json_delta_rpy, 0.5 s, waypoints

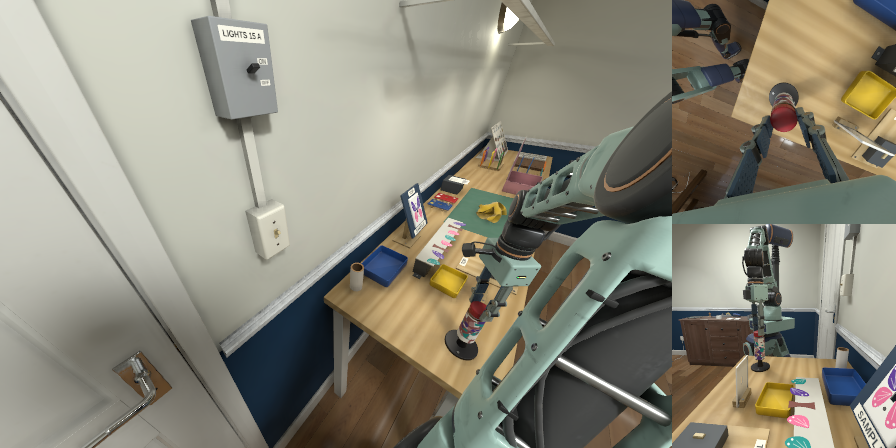R 313 -315 184, 0 0 -100, 98 -18 0, 42. Base. Camera 7 119 686, 82 -15 -56, -18 -98 0

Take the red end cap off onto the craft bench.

{"arm": {"position": {"x": 1.5, "y": -1.5, "z": 4.0}, "rotation": {"roll": -0.5, "pitch": -0.1, "yaw": 50.9}, "grip": 0.23}, "base": {"forward": -0.1, "left": -0.1, "turn_left": 0.0}}
